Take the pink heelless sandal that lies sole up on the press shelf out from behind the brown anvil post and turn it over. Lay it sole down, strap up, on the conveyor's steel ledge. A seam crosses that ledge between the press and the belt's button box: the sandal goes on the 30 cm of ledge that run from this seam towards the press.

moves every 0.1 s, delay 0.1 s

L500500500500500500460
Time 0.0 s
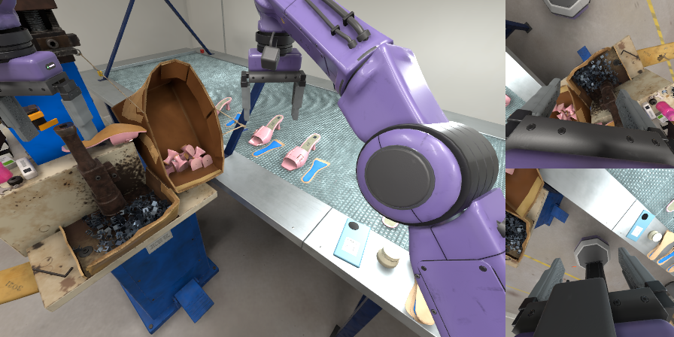C540 R508556363500600500600500503094e539534292 L413552336500600500400500497094e390527261

L500501501499503502460
L498504503498507504460
L496509508495515509474
L494515513491525514500
R501500500 L491520519486535519500
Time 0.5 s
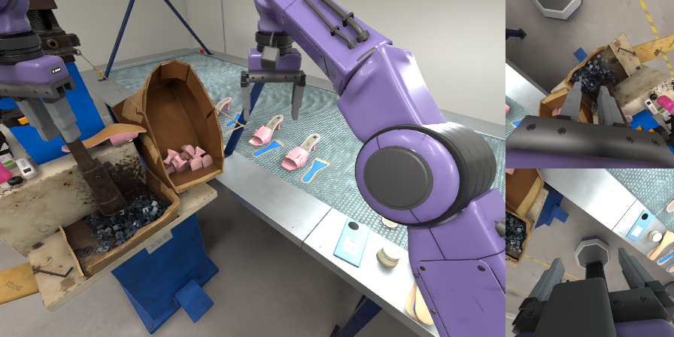C540 R508556363500600500600500503094e539534292 L412553337496600498400496504029e391527263

L489524523481542523500e534497532
L488526526477546525500e542495532
L487525528474548526500e545495530
L487524529471547527500e543502531
L486523530469546527500e537508530
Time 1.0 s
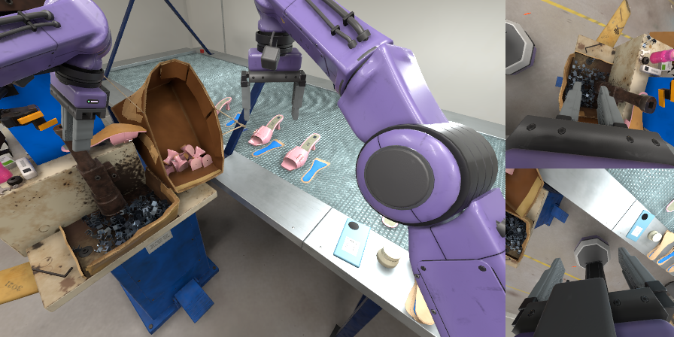C540 R508556363500600500600500503094e539534291 L407564347455588484430477568029e405526275

L486522531467545527500e529516529
L487521532465543528500e522520527
L488520533464542528500e513525525
L489519533462541529500e503529523
L490519534461540529500e493533520
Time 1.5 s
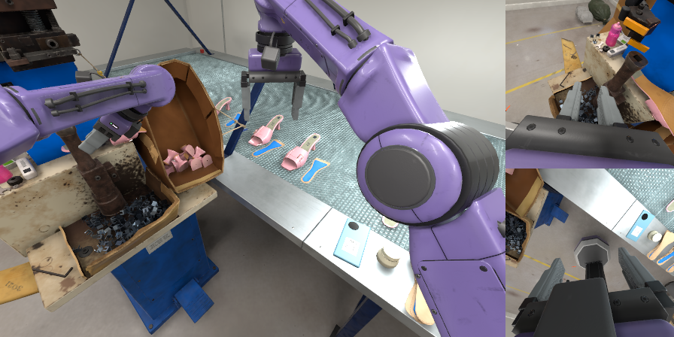C540 R508556363500600500600500503094e539534291 L401573360417555489490505599029e417532287

L491519536461539529500e485536517
L491520537460538528500e479537513
L492521539460537528500
L491522540459536528500
L490523541458535529500
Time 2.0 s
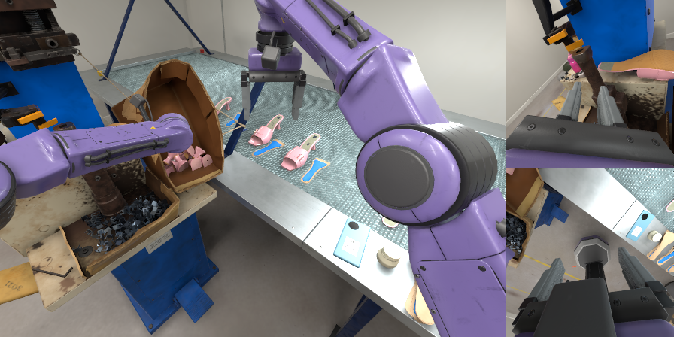C540 R508556363500600500600500503094e539534292 L398581376404519519527562574029e412546294

L490522539459533528500
L490521536462530526500
L492517529470524521500e487503495
L494513521478518516500e489501495
L496508512486512510500
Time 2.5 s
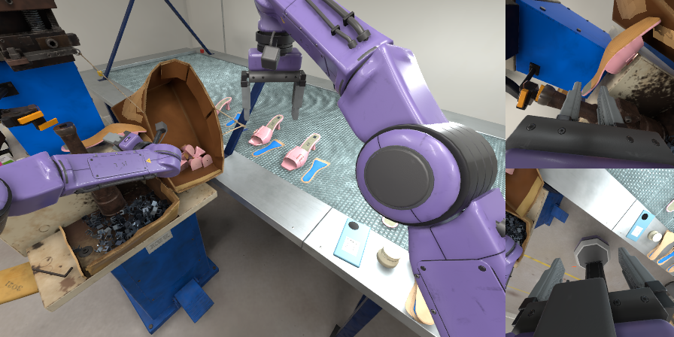C540 R508556363500600500600500503094e539534292 L394589390415504552517597520029e406553294

L498504506
hold
hold
hold
L496502501500499500500
L491504502500498500500
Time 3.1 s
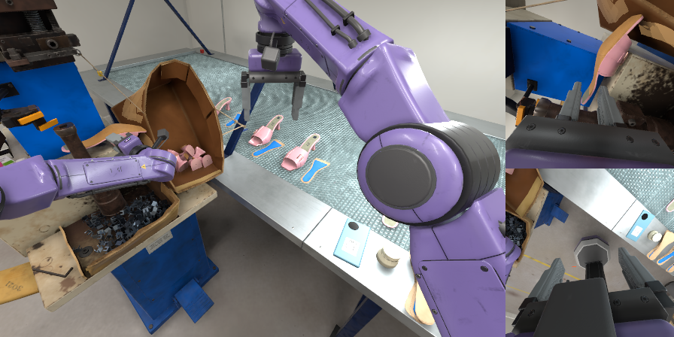C540 R508556363500600500600500503094e539533291 L393591393419504558512599510029e404553293

L483507504500496499500
L476510507501494499500
L470512509501493499500
L467512511500494500500e503519507
L467509513500496500500
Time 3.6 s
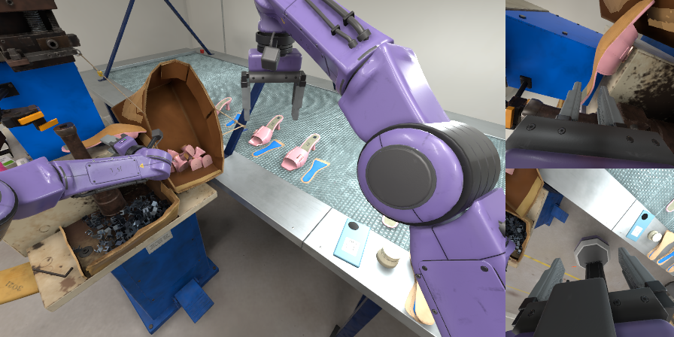C540 R508556363500600500600500503094e539533291 L386594395415504553512599511029e405556295

L469506514
L473503513500499500500
L478502511
L484501509
L489501507
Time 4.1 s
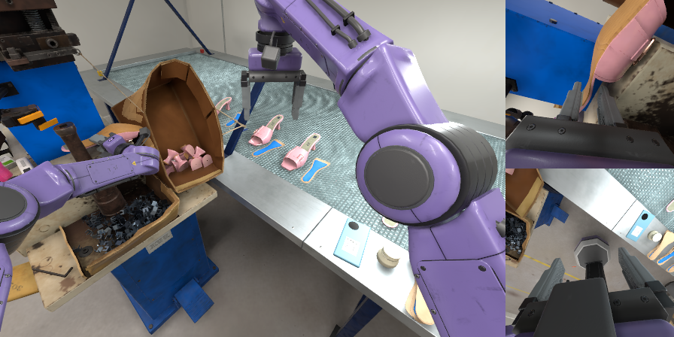C540 R508556363500600500600500503094e539534292 L373597400413504549511599511029e407562297

hold
hold
hold
L500500499500500500471
hold
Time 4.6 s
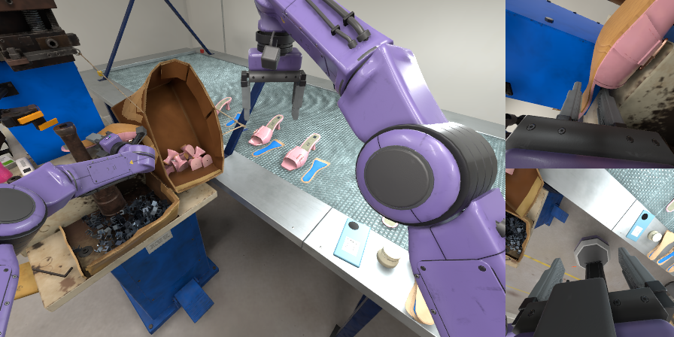C540 R508556363500600500600500503094e539534292 L371597402413504549511599511029e407563298

hold
hold
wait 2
L500497500
L501493500
L504485499500501500500
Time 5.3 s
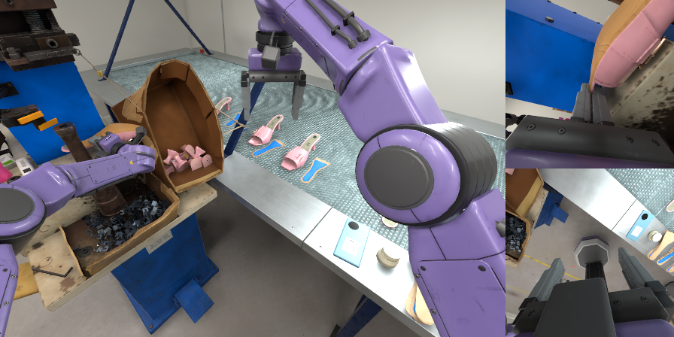C540 R508556363500600500600500503094e539534292 L371597402413504549511599511007e407563298

L508477499501504500500
L518472501501509500500e487478488
L528469503501515500500e484474485
L542470504500521500500e482471481
L554473504500526500500e483470479
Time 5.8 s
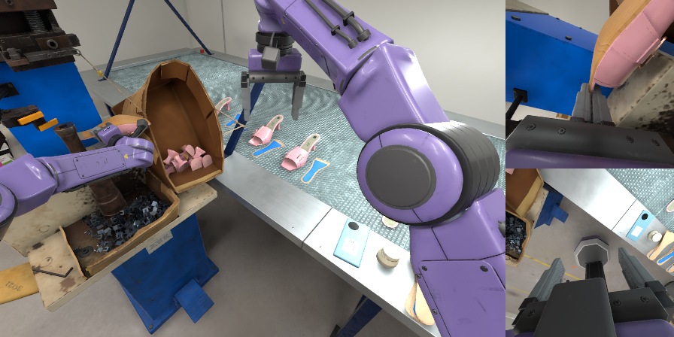C540 R508556363500600500600500503094e539533291 L375589402418504557512599510007e404556294

L564479502500529498500e485473479
L571485499500528495500e488477481
L575495496499524486500e493483486
L577505493497519476500e497488491
R500500500 L577517489494512464500e500493496
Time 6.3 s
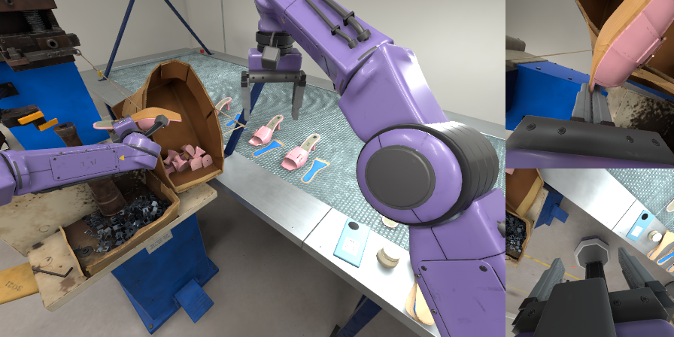C540 R508556363500600500600500503094e539534292 L404581402447510584524597503007e398546287

L577525486490507454500e502497500
L577530484487504447500e501501502
L577532482484504444500e499505502
L577532482483504443500e496510503
L577531482482504442500e494516504
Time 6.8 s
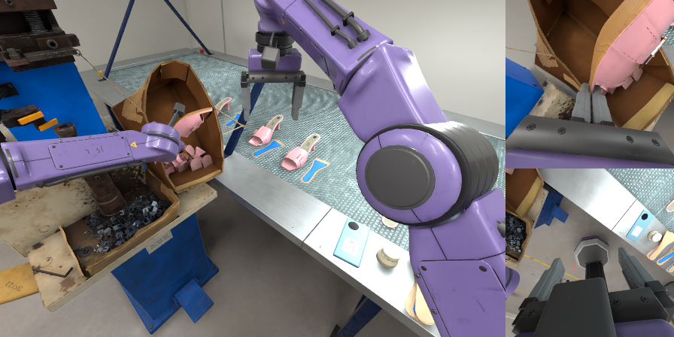C540 R508556363500600500600500503094e539534291 L436592396477551583579560486007e398544286

L576531482482504442500e492523506
L574529482481504442500e491529507
L573528482481504442500e492535509
L573527483481503443500e494542510
L572527483480502443500
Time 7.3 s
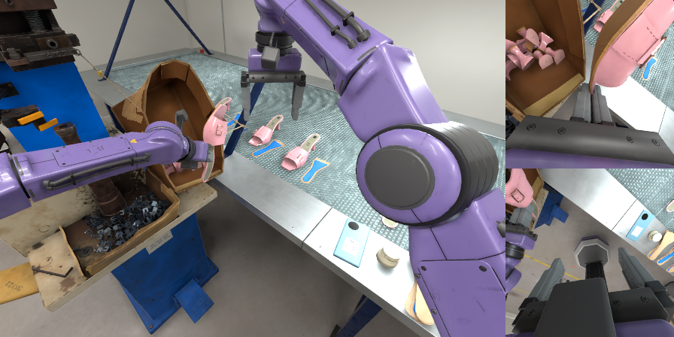C540 R508556363500600500600500503094e539534291 L467605388533568566594479475007e396553289

L572526483480501443500
L572525482479499443500
L571525483478497444500
L570525483477494445500
L569526483476492447500
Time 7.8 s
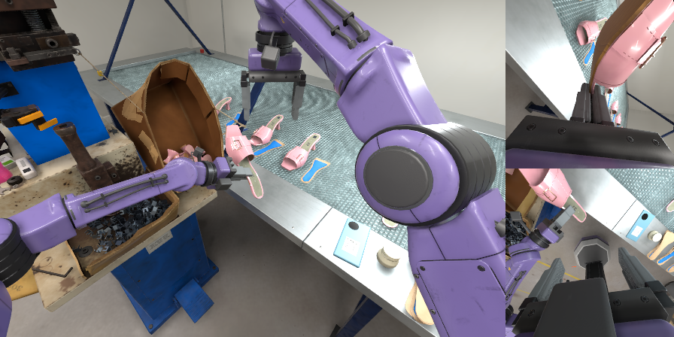C540 R508556363500600500600500503094e539534292 L495614381576543549555417489007e397578293

L564529485476490451500
L557532488477489458500
L543534493481490468500
L530533496486492478500
L518528499492495487500
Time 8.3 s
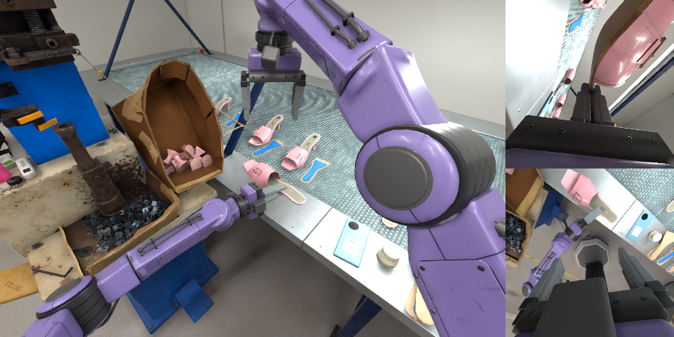C540 R508556363500600500600500503094e538534292 L522626376585503552489404525007e415616288

L509521500
L504513501
hold
hold
hold
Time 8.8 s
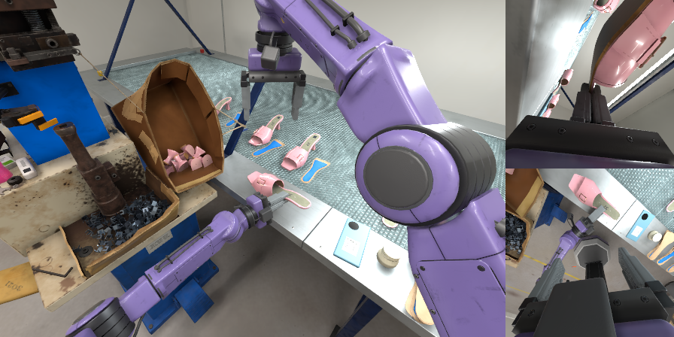C540 R508556363500600500600500503094e538534292 L526633376584499555480406529007e425627282

hold
L500502500
L501505500499500500500
L502511500498500499500
L502515500498500498500
L502517500498500498500
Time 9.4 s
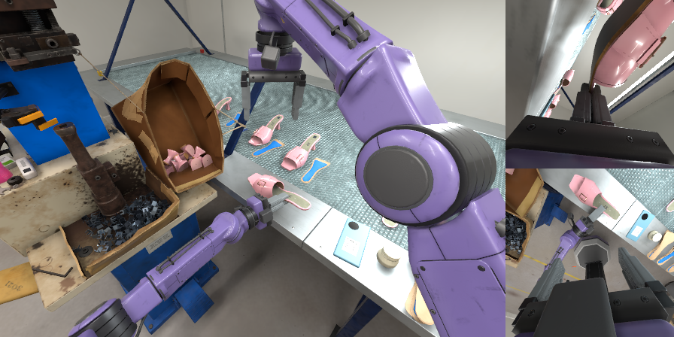C540 R508556363500600500600500503094e538534292 L526636376584500554480407530007e426628282

L502517500498500498500
L501513500
L500509500
hold
hold
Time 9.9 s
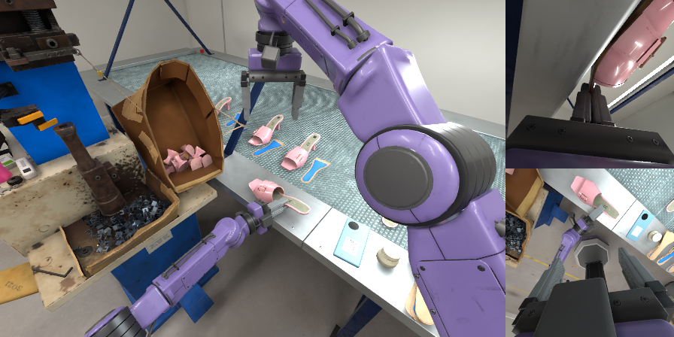C540 R508556363500600500600500503094e538534292 L526641376584499554478408532007e431631279

hold
L500501500499500500514
hold
hold
hold
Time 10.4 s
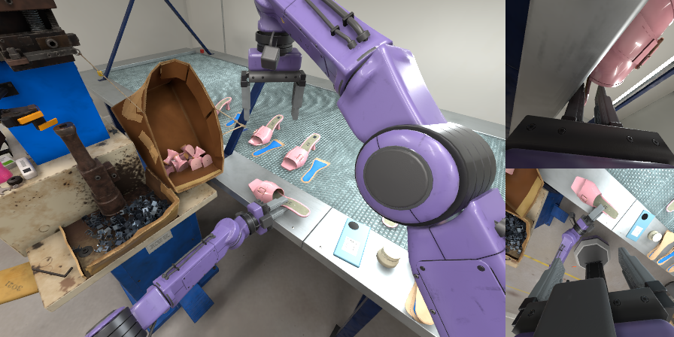C540 R508556363500600500600500503094e538534292 L526642376584499554478408532021e431631279

hold
L500500499502500502500
L500501499503500505500
L500502498506501509500
L500502497509501513500
L499504496512501518500e486489509
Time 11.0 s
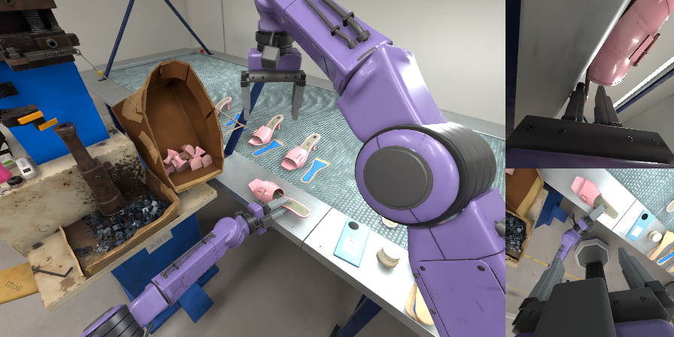C540 R508556363500600500600500503094e538534292 L527642376584502554484405528021e430630280

L499504495514502520500e482485511
L497503493513502519500e479483512
L495502490511502516500e475482512
L490500486507501511500e470481509
L485496483504501507540e466477508
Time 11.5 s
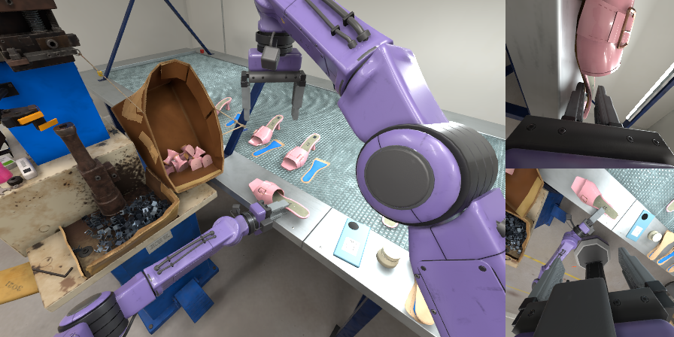C540 R508556363500600500600500503094e539534292 L525644373583514554509401511021e422624284

L481487481502500503540
L478480480501500502540
L475476480500500501535
L474470482
R498500501 L475465485
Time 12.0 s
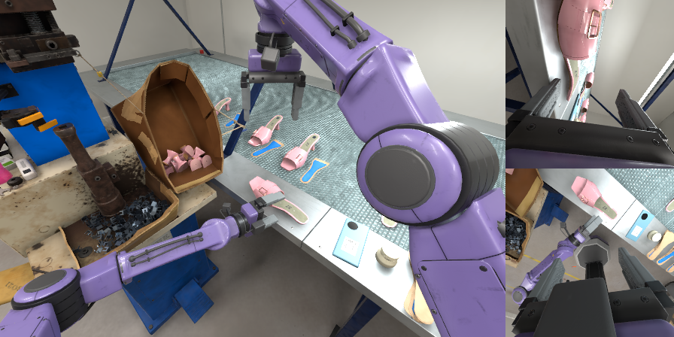C540 R508557363500600500600500503094e538533292 L517636366582516554514401508094e406610289

L480460488
L487468491
L493477494
R500500500 L496487497
L498494499499500500500
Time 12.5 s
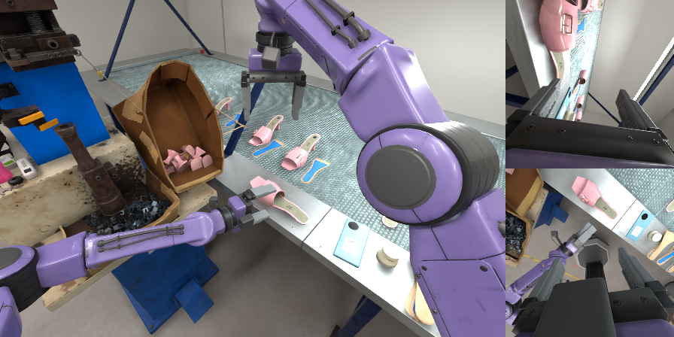C540 R508556363500600500600500503094e539534292 L511623361583516554514401508094e396592291

R499500500
hold
hold
hold
hold
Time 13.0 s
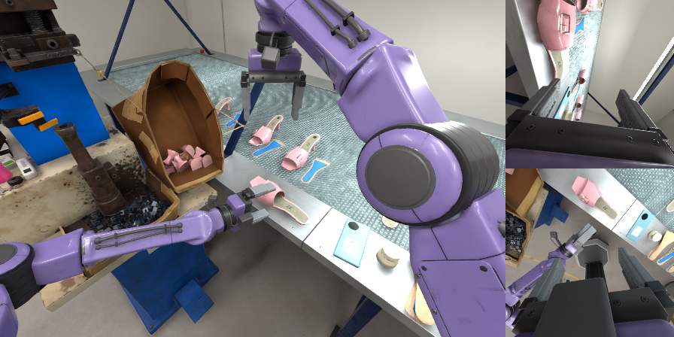C540 R508556363500600500600500503094e539534291 L511622361583516554514401509094e395590291

hold
hold
hold
hold
hold
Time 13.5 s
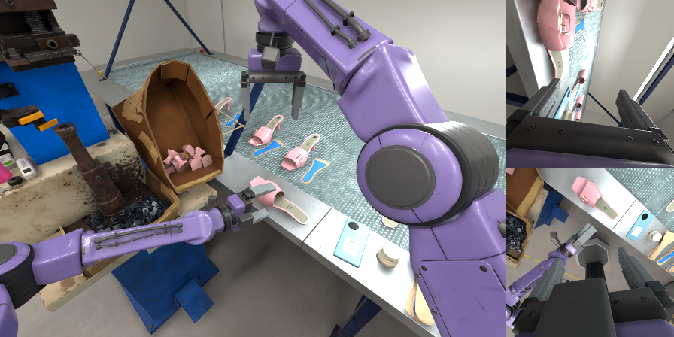C540 R508556363500600500600500503094e539534291 L511622361583516554514401509094e395590291

hold
hold
hold
hold
hold
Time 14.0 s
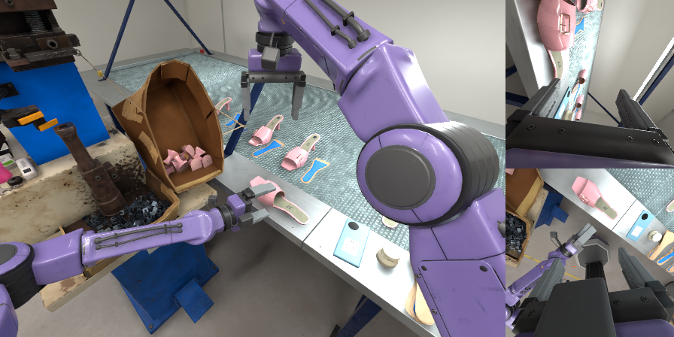C540 R508556363500600500600500503094e539534291 L511622361583516554514401509094e395590291

done
